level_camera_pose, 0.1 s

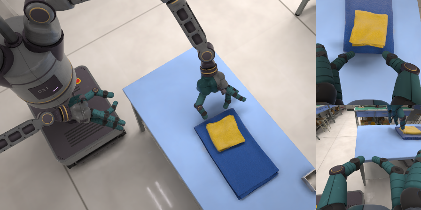R -319 1501 641, 82 37 43, 46 -1 -89, 25, tips 0 -28 232, 37 164 207, 0 25 234, -37 160 211. L 235 1533 588, 19 84 -51, -88 -9 -47, 103, tips 0 67 232, 37 -156 214, 0 -64 234, -37 -164 206. Camera 2396, -4 93 37, 100 5 0
R420875410582537543546499411025t500500500i500500500m500500500r500500500 L559883397519584449412491453103t500500500i500500500m500500500r500500500

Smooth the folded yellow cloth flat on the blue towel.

Ri500499500r500505495 L559884396516587454411493455103i500495495r500501501
